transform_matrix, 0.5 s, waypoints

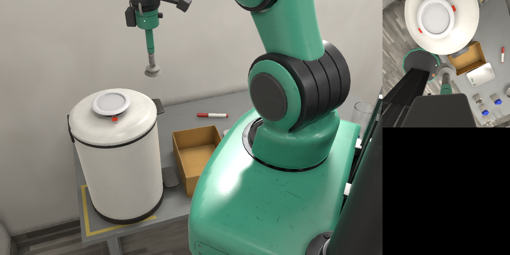R 449 -218 505, 1 -3 -100, 34 -94 3, 40. Camera -5 437 982, 36 -68 -64, -89 -46 -1
matrix: 0.941 0.337 0.007 0.449 0.337 -0.941 -0.032 -0.218 -0.004 0.033 -0.999 0.505; gripper: 0.040

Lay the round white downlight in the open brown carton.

matrix: 0.909 0.415 0.025 0.559 0.416 -0.908 -0.039 -0.160 0.006 0.046 -0.999 0.459
